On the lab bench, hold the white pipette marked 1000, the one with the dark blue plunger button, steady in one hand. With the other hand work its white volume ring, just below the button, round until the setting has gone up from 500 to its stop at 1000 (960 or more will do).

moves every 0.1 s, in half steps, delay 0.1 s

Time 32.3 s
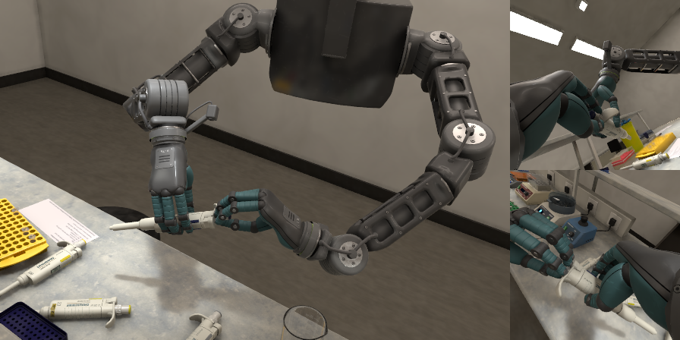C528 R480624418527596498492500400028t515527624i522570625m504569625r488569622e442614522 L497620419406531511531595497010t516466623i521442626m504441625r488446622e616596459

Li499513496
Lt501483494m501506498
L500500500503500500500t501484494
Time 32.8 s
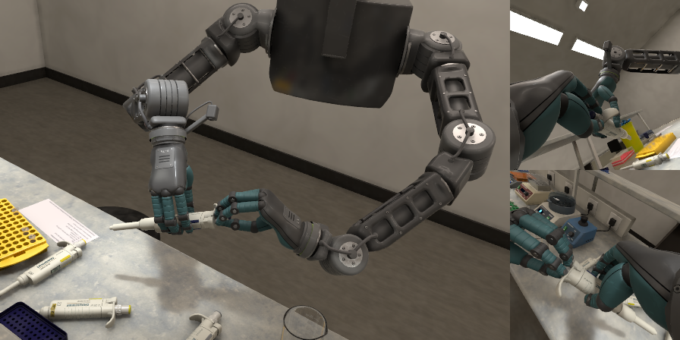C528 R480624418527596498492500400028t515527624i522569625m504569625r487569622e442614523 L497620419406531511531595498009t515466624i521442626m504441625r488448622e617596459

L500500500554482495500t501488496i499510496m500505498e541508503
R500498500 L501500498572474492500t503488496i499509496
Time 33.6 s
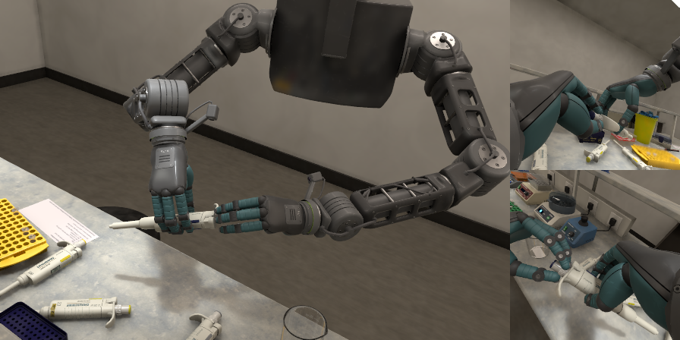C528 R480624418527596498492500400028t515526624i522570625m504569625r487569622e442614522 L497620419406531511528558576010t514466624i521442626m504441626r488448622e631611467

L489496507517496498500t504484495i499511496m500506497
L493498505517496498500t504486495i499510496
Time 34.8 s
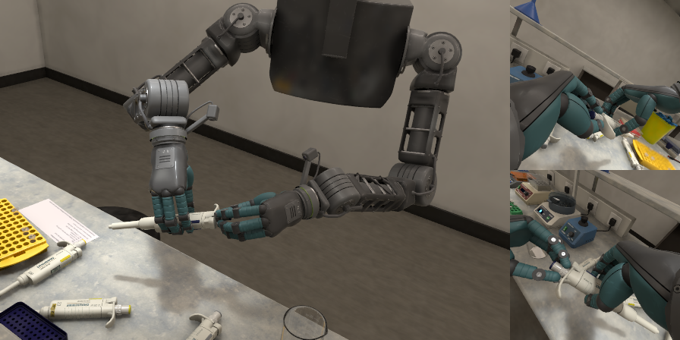C528 R480624418527596498492500400028t515526624i522569625m504569625r487569622e442614522 L496620419405530512514507599009t515466623i522443626m504441625r488448622e606639498

L502498494596466489500e489464444
L502500494598466488500e501446418
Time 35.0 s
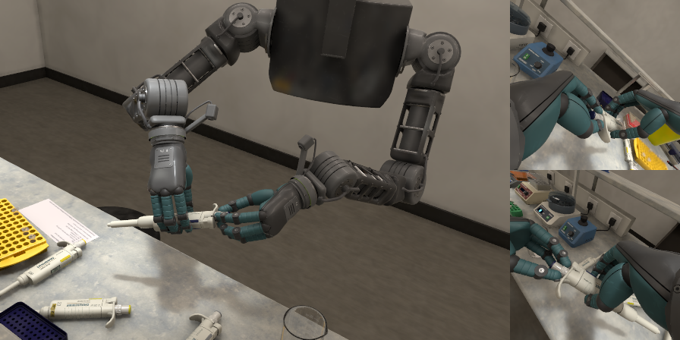C528 R480624418527596498492500400028t515526624i522569625m504569625r487569622e442614522 L496620419405530511503474597009t515466624i522443626m504441625r488448622e604636493

L501500496598466488500e507430407
L501502498593468489500e508422410
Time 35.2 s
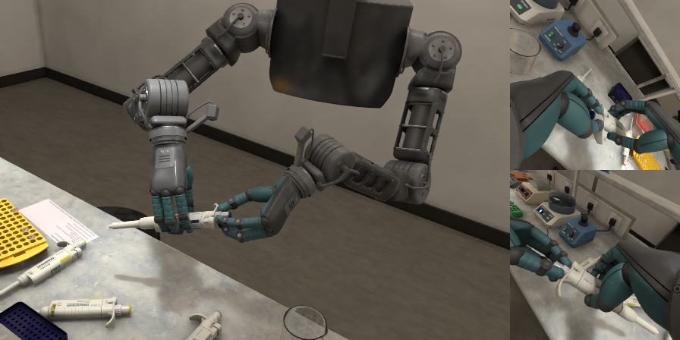C528 R480624418527596498492500400028t515526624i522569625m504569625r487569622e442614522 L496620418405530510491443581009t515466624i522443626m504442625r488448622e605629483

L501502498587472489500e504420420
L504502498577476492500e501428436
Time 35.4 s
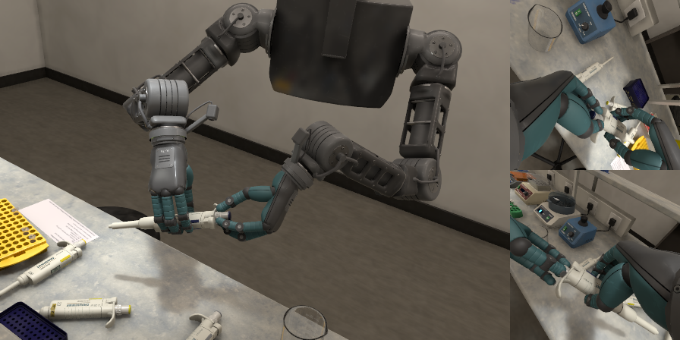C528 R480624418527596498492500400028t515526624i522569625m504569625r487569622e442614522 L496620418405530509480420557009t515466624i522443626m504442625r488448622e605621475

L504502498566478493500e489446460
L501502498555482494500
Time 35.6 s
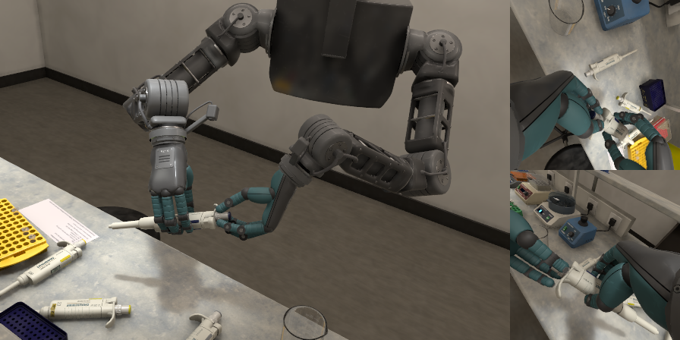C528 R480624418527596498492500400028t515526624i522569625m504569625r487569622e442614522 L497620418405531509474409533009t515466624i522443626m504441625r488448622e604615470

L500500500545486496500
L500502500537490497500
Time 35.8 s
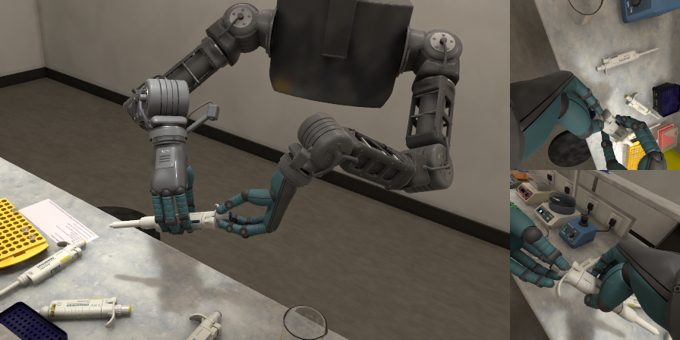C528 R480624418527596498492500400028t515526624i522569625m504569625r487568622e442614522 L497620418405531509470406514009t515466624i522443626m504441625r488448622e601613470

L501502498528492497500
L501500498517496498500
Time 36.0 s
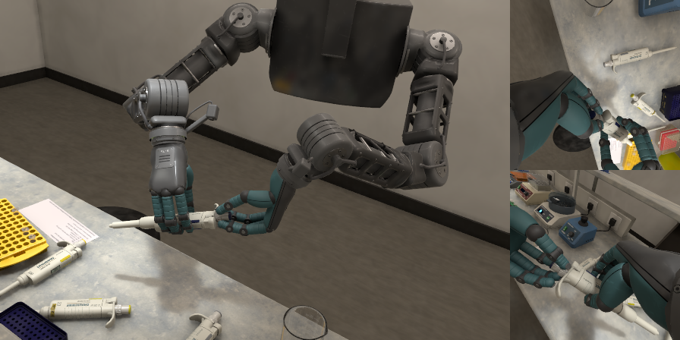C528 R480624418527596498492500400028t515526624i522569625m504569625r487568622e442614522 L497620418406531510469405501009t514466623i522443626m504441625r488448622e599611469

Lt507486495i498510496
hold
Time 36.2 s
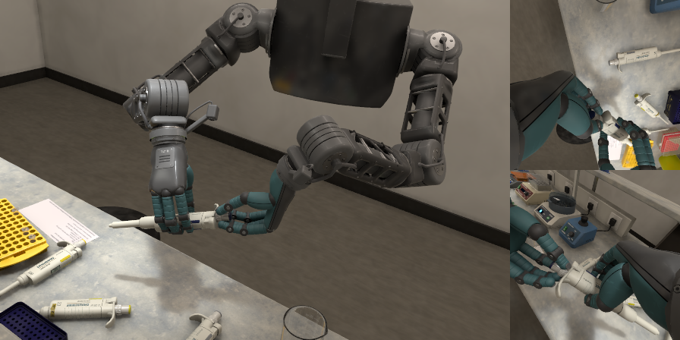C528 R480624418527596498492500400028t515526624i522569625m504569625r487569622e442614522 L497620418406531510468405496009t513466623i522443626m504441625r488448622e598611469

hold
Lt504492498i499505498m500503499
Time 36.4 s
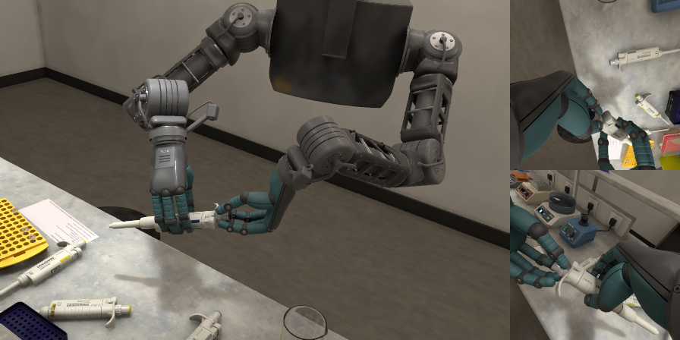C528 R480624418527596498492500400028t515526624i522569625m504569625r487569622e442614522 L497620418406531510468405496010t513467623i521443625m504441625r488448622e598611469

Lt500499500i500501500m500501500
Lt500502500i501498500m500498500r500498500
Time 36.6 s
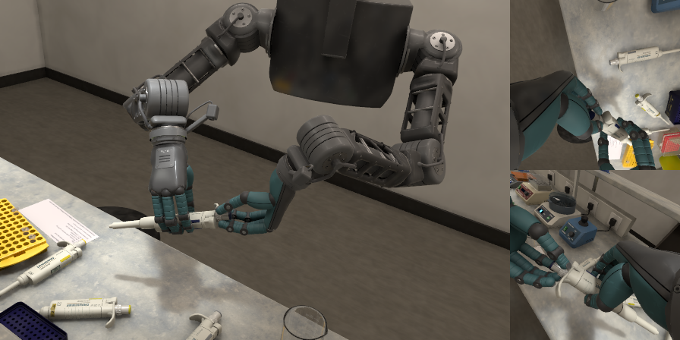C528 R480624418527596498492500400028t515526624i522569625m504569625r487569622e442614522 L497620418406531510468405496011t513468624i521443626m503440625r488448622e598611469

Lt500503500i501496500m500496500r500495500
Lt501508500i500487500m500491500r500485500
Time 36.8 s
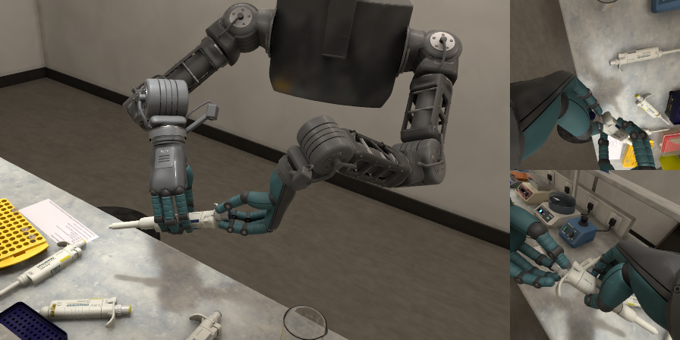C528 R480624418527596498492500400028t515526624i522569625m504569625r487569622e442614522 L497620418406531510468405496015t512470624i522441626m504439625r488446622e598611469

Lt502520500i500481500m500486500r500477500
L500500500t502517500i499483500m500486500
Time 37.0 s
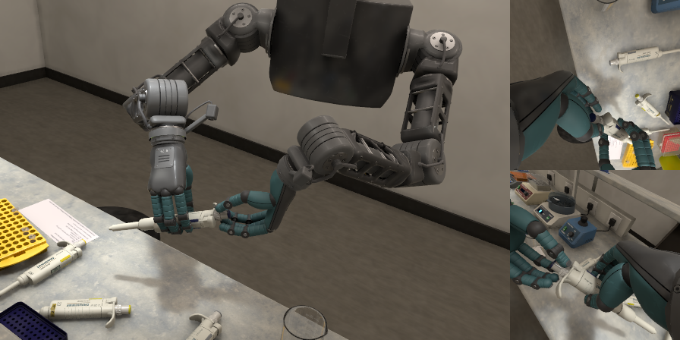C528 R480624418527596498492500400028t515526624i522569625m504569625r487569622e442614522 L497620418406531510468405496033t513478624i522430626m503431625r487433622e599611469

Lt501508500m500490500
Lr500494500
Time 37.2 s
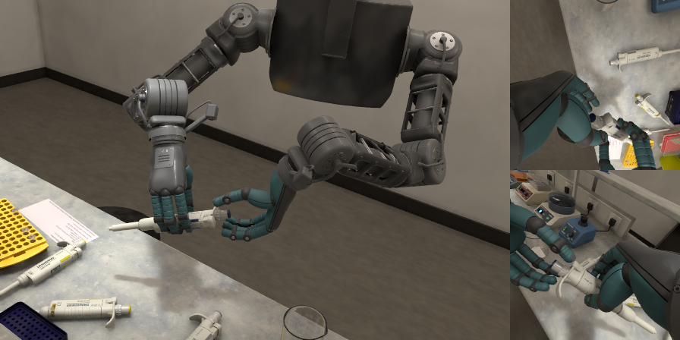C528 R480624418527596498492500400028t515526624i522569625m504569625r487569622e442614522 L497620418406531510468405496050t514487624i521421626m503423625r487424622e599611469

hold
hold
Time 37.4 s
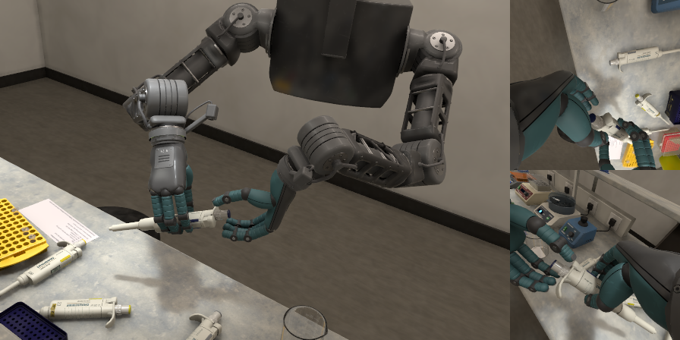C528 R480624418527596498492500400028t515526624i522569625m504569625r487569622e442614522 L497620418406531510468405496050t514486624i521420626m503421625r487420622e599611469

hold
L502500501
L503500500t501500500
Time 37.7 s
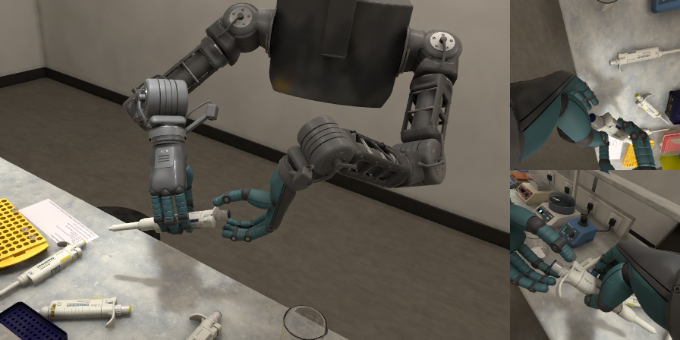C528 R480624418527596498492500400028t515526624i522569625m504569625r487569622e442614522 L497620418406531510468405496050t514486624i521420626m503421625r487420622e599611469

L506498499
L510496498
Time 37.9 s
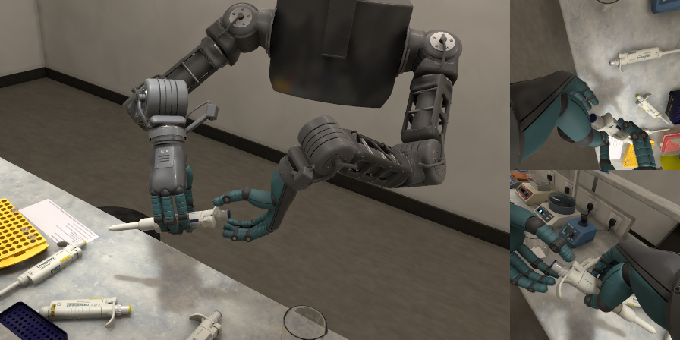C528 R480624418527596498492500400028t515526624i522569625m504569625r487569622e442614522 L497620418406531510468405496051t515486624i521420626m503421625r487420622e599611469

R497500500 L517494498
R492502501499496502500 L524492496
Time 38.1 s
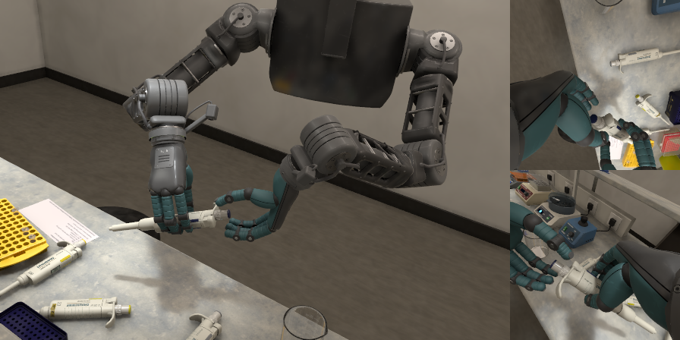C528 R480624418527596498492500400028t515526624i522569625m504569625r487569622e442614523 L499620418406531510468405496051t515486624i521420626m503421625r487420622e600612469

R484506500499492504500 L531490497
R474508499499488504500 L537488497e535502493
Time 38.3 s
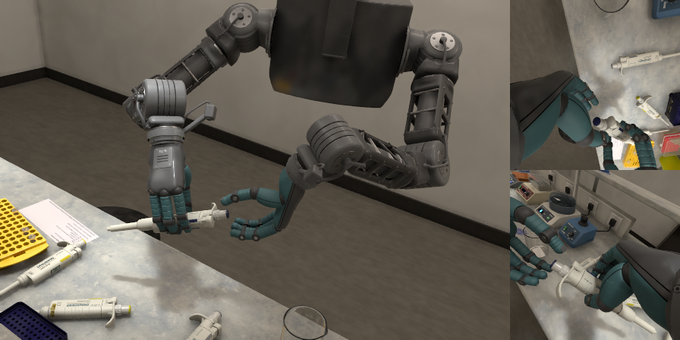C528 R478625418526597498495499400028t515526624i522569625m504569625r487569622e441614523 L502619417406531510468405496051t515486624i521420626m503421625r487420622e602612469

R465510502498482506500 L542486496e547496487
R455512501496478507500 L546484494e550494487
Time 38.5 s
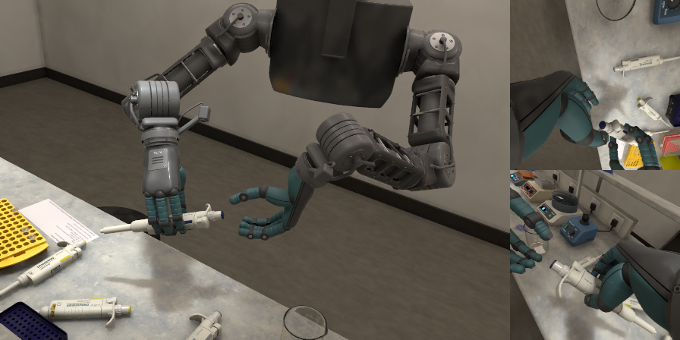C528 R475626418524597499501498400028t515526624i522569625m504569625r487569622e440613524 L506617417405531510468405496051t515486624i521420626m503421625r487420622e607612467

R446514502496474507500 L545484496500500500500e545494490
R438516503498472509500 L541486495e545490490
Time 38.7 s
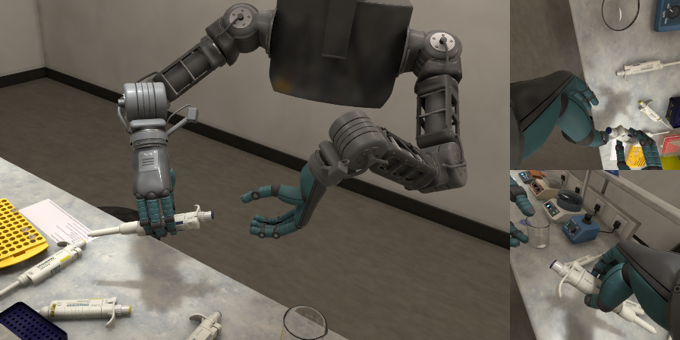C528 R469627419521598499510497401028t515526624i522569625m504569625r487569622e438612526 L511616417405531510468405496051t515486624i521420626m503421625r487420622e612611466

R432518503497468510500 L534488497e539488491
R431520502495466512500 L527490496e528492495
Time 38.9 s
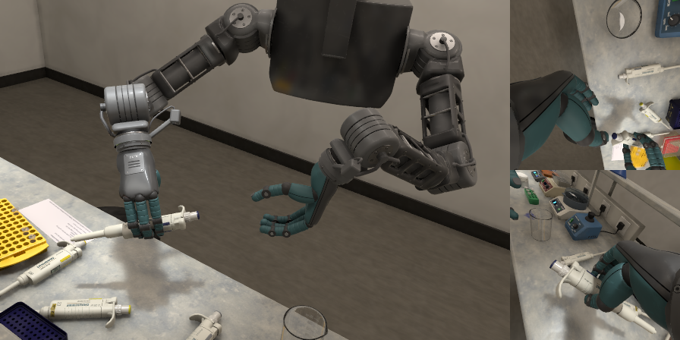C528 R462629419518598501521497402028t515526624i522569625m504569625r487569622e437611527 L515614416405531510468405496051t515486624i521420626m503421625r487420622e616610465

R431520502495466512500 L518494500
R431520502495466512500 L511496499
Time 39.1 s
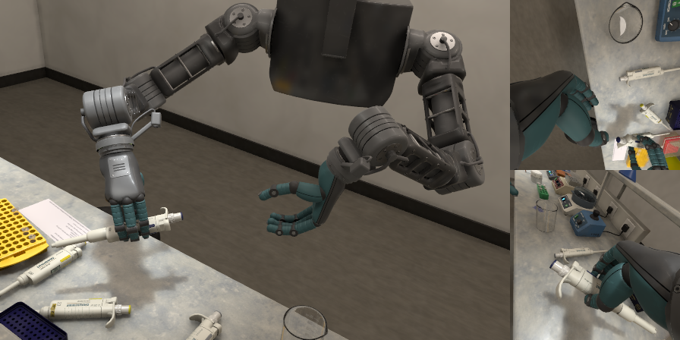C528 R455632419514599501533496406028t515526624i522569625m504569625r487569622e436609527 L517613416405531510468405496051t515486624i521420626m503421625r487420622e618610465

R429520503495466512500
R431520505495466512500
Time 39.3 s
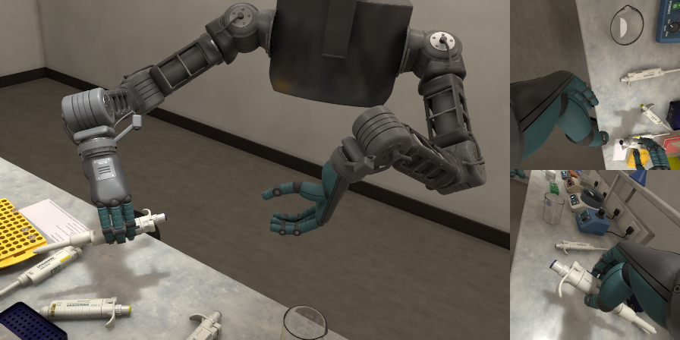C528 R447634420510600501545496411028t515526624i522569625m504569625r487569622e435608526 L518613416405531510468405496051t515486624i521420626m503421625r487420622e618610465

R431518505495466512500
R431520505497466513500
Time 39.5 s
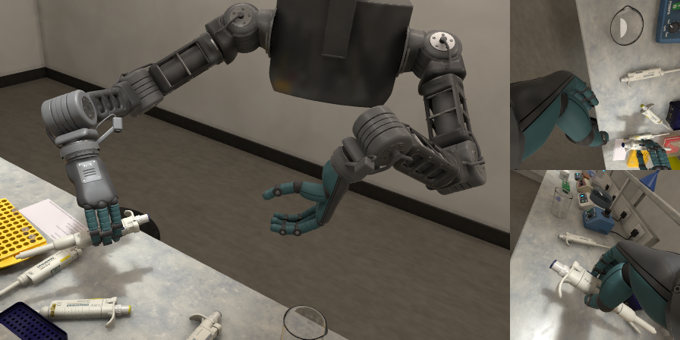C528 R440636420506600500556497417028t515526624i522569625m504569625r487569622e435606525 L518613416405531510468405496051t515486624i521420626m503421625r487420622e618610465

R433528502497466513500
R441548502497468510500
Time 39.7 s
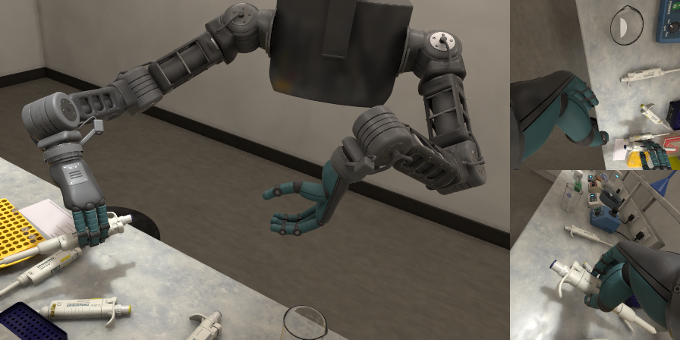C528 R432638421501600499565499424028t515526624i522569625m504569625r487569622e435604522 L518613416405531510468405496051t515486624i521420626m503421625r487420622e618610465

R456564502498476506500
R476574501499488504500t501531488i498482494m501490496r501493498
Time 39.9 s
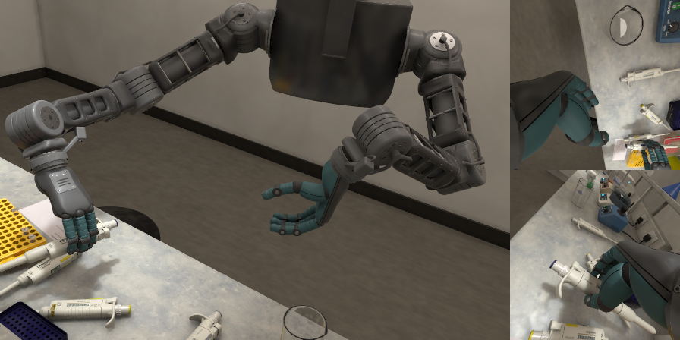C528 R427645421499600498572499431028t515526624i522569625m504569625r487569622e437604519 L518613416405531510468405496051t515486624i521420626m503421625r487420622e618610465

R493572499
R500564500
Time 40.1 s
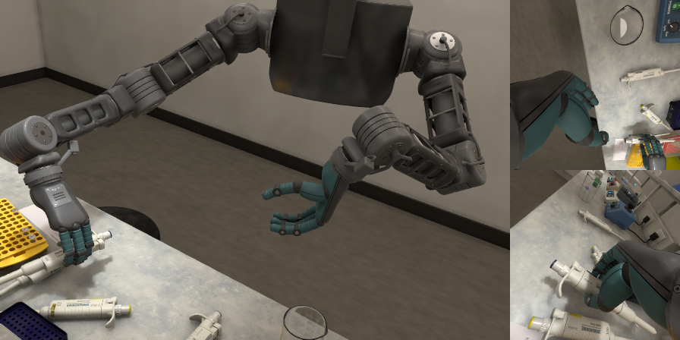C528 R426653421498600498573500432028t515526624i520569625m504569625r487568622e438605518 L518613416405531510468405496051t515486624i521420626m503421625r487420622e618610465

R500548500
R500534500
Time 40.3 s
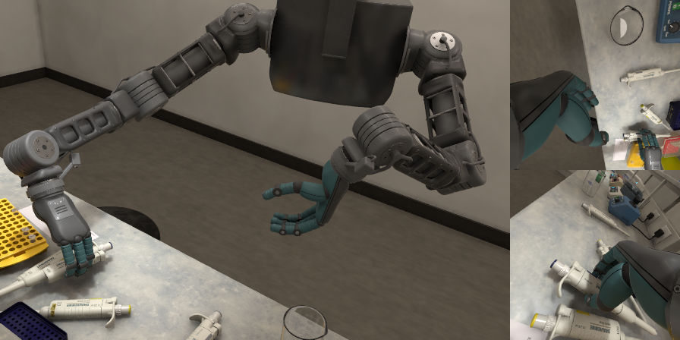C528 R426658421498600498573500432028t515526624i520569625m504569625r487568621e440607518 L518613416405531510468405496051t515486624i521420626m503421625r487420622e618610465

R498520499
hold
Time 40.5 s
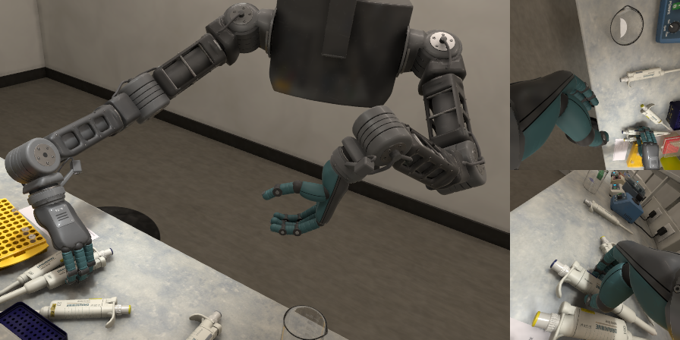C528 R426661421498600498573500432028t515526624i520569625m504569625r487568621e440607518 L518613416405531510468405496051t515486624i521420626m503421625r487420622e618610465

hold
hold
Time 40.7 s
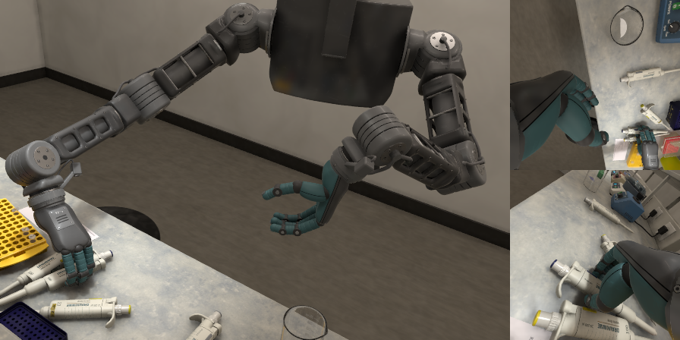C528 R426661421498600498573500432028t515526624i520569625m504569625r487568621e440607517 L518613416405531510468405496051t515486624i521420626m503421625r487420622e618610465

hold
Rt500526491i500486496m501492497r501495498
Rt500510498i500495499m500497499r500498499
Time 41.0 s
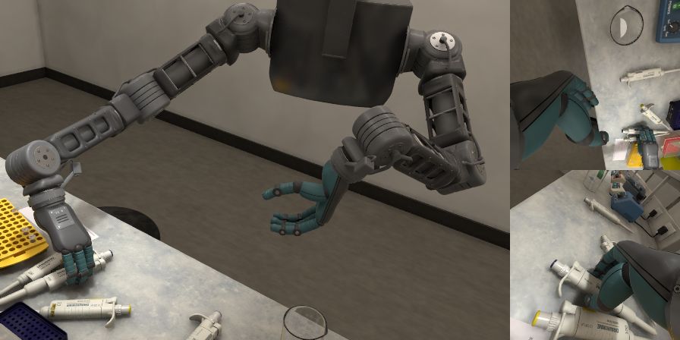C528 R426661421498600498573500432028t515526624i520569625m505569625r488568621e440607517 L518613416405531510468405496051t515486624i521420626m503421625r487420622e618610465

Rt500499500i500501500m500501500r500501500
R500500500t500497500i500503500m500503500r500503500
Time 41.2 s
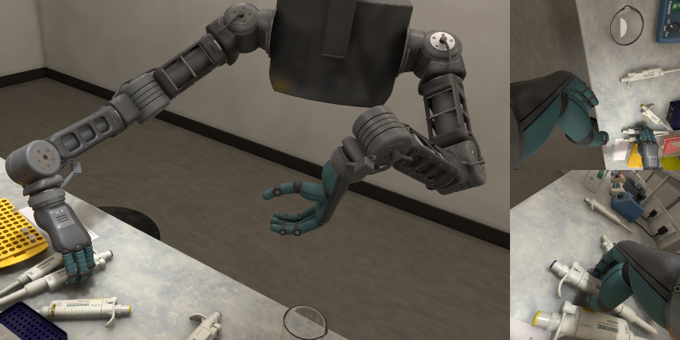C528 R426661421498600498573500432030t515524624i520570625m504569625r487569621e440607517 L518613416405531510468405496051t515486624i521420626m503421625r487420622e618610465

Rt500496500i500505500m500505500r500505500
hold
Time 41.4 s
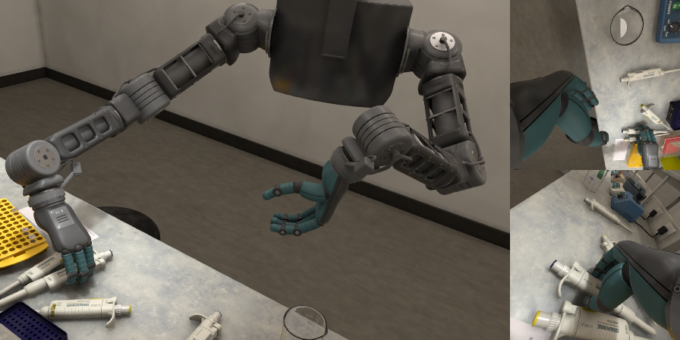C528 R426661421498600498573500432035t515522624i520572625m505572625r488572621e440607517 L518613416405531510468405496051t515486624i521420626m503421625r487420622e618610465

Rt500496500i500501500m500501500r500503500
Rt500498500i500499500
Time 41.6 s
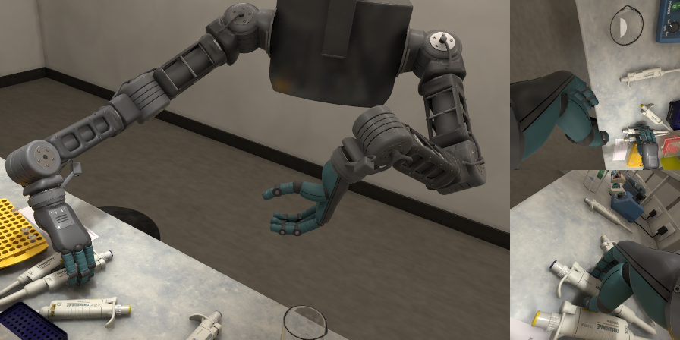C528 R426661421498600498573500432039t515520624i520574625m504574625r487574621e440607517 L518613416405531510468405496051t515486624i521420626m503421625r487420622e618610465

R500498500
R500490500
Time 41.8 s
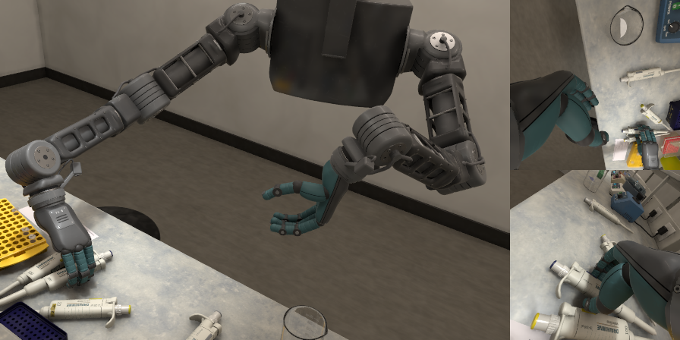C528 R426661421498600498573500432039t515519624i520573625m504573625r488574621e440607517 L518613416405531510468405496051t515486624i521420626m503421625r487420622e618610465

R500476500
R499456502m500501500
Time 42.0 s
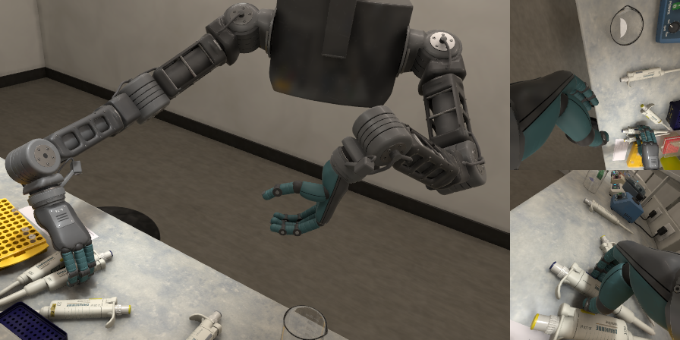C528 R426659421498600498573500432039t515519624i520573625m504573625r488574621e440607518 L518613416405531510468405496051t515486624i521420626m503421625r487420622e618610465

R502440504i501501500
R514428517
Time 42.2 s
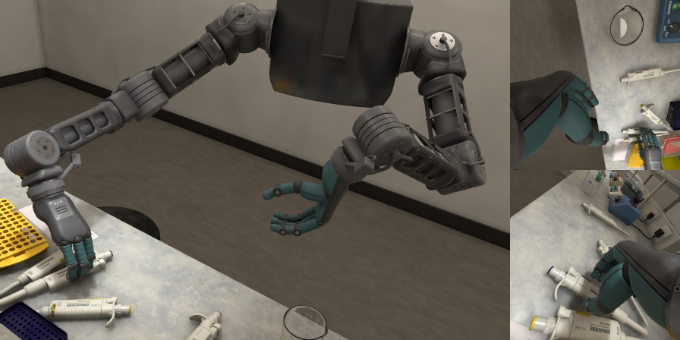C528 R426653421498600498573500432039t515519624i520573625m504574625r488574621e438606519 L518613416405531510468405496051t515486624i521420626m503421625r487420622e618610465

R531424534t500501500
R541430547e464498561
